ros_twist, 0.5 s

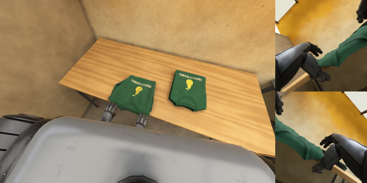R 255 6 16, 80 -17 -57, 56 -12 82, 80, tips 16 -2 123, 28 95 125, 6 95 125, -17 95 121. L 299 225 13, 80 -17 -58, -56 13 -82, 80, tips 17 2 123, 28 -95 125, 6 -96 124, -17 -95 121. Base. Head 9 62. Camera 114 10 733, 46 7 -88, 16 -99 0

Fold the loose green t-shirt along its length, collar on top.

right_twist: {linear: {x: 0.024, y: -0.005, z: -0.004}, angular: {x: 0.00, y: -0.02, z: 0.00}}
right_gripper: {position: 0.081}
right_thumb: {thumb_x: 0.000, thumb_y: 0.000, thumb_z: 0.000}
right_index: {index_x: 0.000, index_y: 0.000, index_z: 0.000}
right_middle: {middle_x: 0.000, middle_y: 0.000, middle_z: 0.000}
right_ring: {ring_x: 0.000, ring_y: 0.000, ring_z: 0.000}
left_twist: {linear: {x: 0.024, y: -0.005, z: -0.005}, angular: {x: -0.02, y: -0.02, z: 0.00}}
left_gripper: {position: 0.080}
left_thumb: {thumb_x: 0.000, thumb_y: 0.000, thumb_z: 0.000}
left_index: {index_x: 0.000, index_y: 0.000, index_z: 0.000}
left_middle: {middle_x: 0.000, middle_y: 0.000, middle_z: 0.000}
left_ring: {ring_x: 0.000, ring_y: 0.000, ring_z: 0.000}
cmd_vel: {linear: {x: 0.000, y: 0.000}, angular: {z: 0.000}}
head: {pan: 0.00, tilt: 0.00}
